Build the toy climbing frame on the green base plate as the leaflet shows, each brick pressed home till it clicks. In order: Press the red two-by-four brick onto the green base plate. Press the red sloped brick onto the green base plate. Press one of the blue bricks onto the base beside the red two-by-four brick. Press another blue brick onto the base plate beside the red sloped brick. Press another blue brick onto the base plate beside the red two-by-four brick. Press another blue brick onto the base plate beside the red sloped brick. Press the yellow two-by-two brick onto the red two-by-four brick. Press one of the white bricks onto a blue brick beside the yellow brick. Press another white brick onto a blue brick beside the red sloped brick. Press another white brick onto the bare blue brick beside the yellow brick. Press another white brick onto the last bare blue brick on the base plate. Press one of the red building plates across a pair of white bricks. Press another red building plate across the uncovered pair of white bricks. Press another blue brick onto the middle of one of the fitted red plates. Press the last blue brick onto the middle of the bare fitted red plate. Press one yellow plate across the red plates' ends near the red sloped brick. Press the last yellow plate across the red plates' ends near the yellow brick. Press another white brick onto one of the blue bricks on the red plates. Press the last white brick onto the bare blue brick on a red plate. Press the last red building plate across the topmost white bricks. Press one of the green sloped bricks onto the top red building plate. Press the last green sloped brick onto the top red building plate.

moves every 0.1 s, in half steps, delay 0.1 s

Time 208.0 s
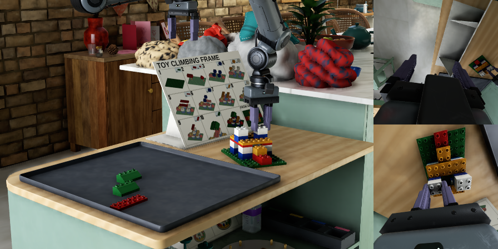C514 R554620709500600500405500468031e540506651 L496562806500600500573500432094e421523758

R498508499
R498502499
hold
hold
hold
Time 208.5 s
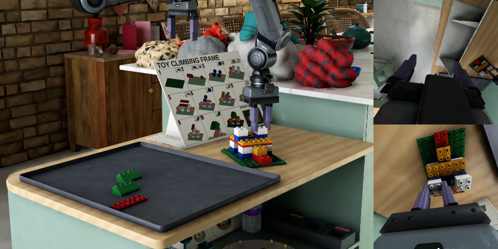C514 R554620709500600500405500468031e540506650 L496562806500600500573500432094e421524758

hold
R500500500500500500518
hold
hold
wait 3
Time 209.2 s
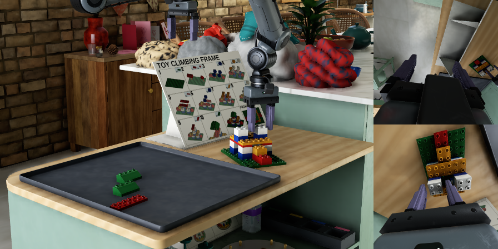C514 R554620709500600500405500468049e540506650 L496562806500600500573500432094e421524758

R500492500
R500478500
R487470484500504500500
R462474455500512500500
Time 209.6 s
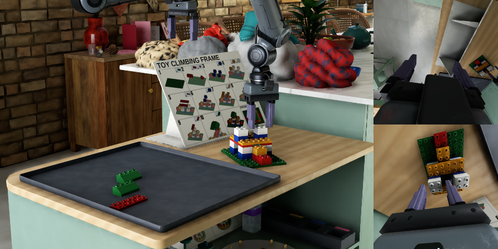C514 R553616708500600500405500470049e541505647 L496562806500600500574500432094e421524758

R443482430500518500500
R435490425500520500500e498482421
R433496424500520500500
R432498423499520502500
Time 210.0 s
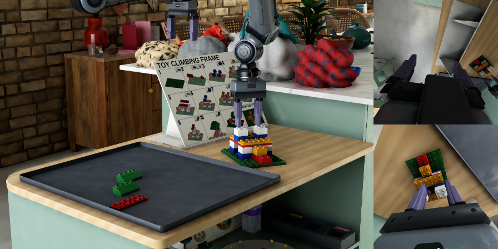C514 R541613694501600500402501482049e541502633 L496562806500600500573500432094e421524758

R433500421499522502500
R433502424502522501500
R433504424502522501500
R433504424500522500500
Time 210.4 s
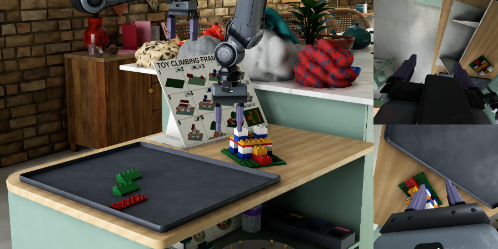C514 R524614674500600500400500501049e537497615 L496562806500600500573500432094e421524758

R433506424500520500500
R433508421500520500500
R433508421500522500500
R433508424500522500500e488480468
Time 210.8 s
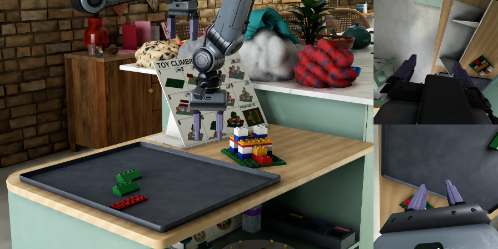C514 R511615659500600500401500515049e534493607 L496562806500600500573500432094e421524758

R433508424500520500500
R435508425500520500500
R432510423500522500500
R433512424500522500500
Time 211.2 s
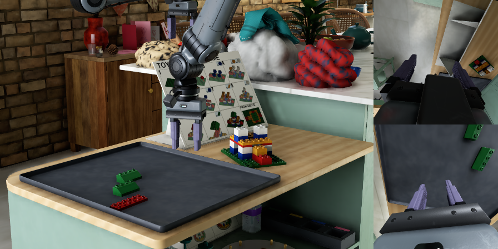C514 R494617640500600500406500534049e529489598 L496562806500600500573500432094e421523758

R433514424500520500500
R433516424502520501500
R435518425500522500500
R435518425500522500500
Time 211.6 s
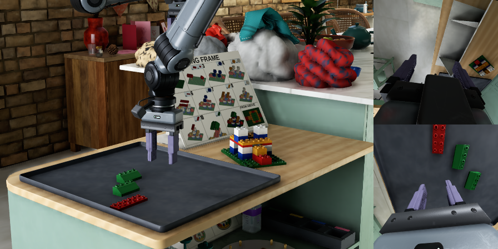C514 R481620624500600500412500547049e524491594 L496562806500600500574500432094e421523758

R434522426501522498500
R437528426501520498500e453528490
R446534437500518500500
R465536459500514500500
